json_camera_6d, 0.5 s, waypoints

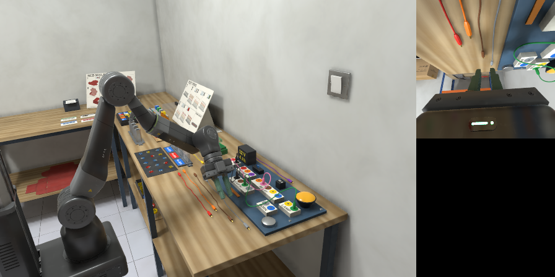R 64 199 1077, 32 91 -26, 90 -21 38, 20. Base. Camera 1483, -6 -92 -38
{"arm": {"position": [0.064, 0.199, 1.077], "rotation": [-0.288, 0.357, 0.889, 0.901, -0.213, 0.377], "gripper": 0.020}, "base": [0.000, 0.000, 0.000]}

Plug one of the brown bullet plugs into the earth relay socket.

{"arm": {"position": [0.054, 0.226, 1.096], "rotation": [-0.225, 0.541, 0.810, 0.892, -0.221, 0.395], "gripper": 0.020}, "base": [0.000, 0.000, 0.000]}
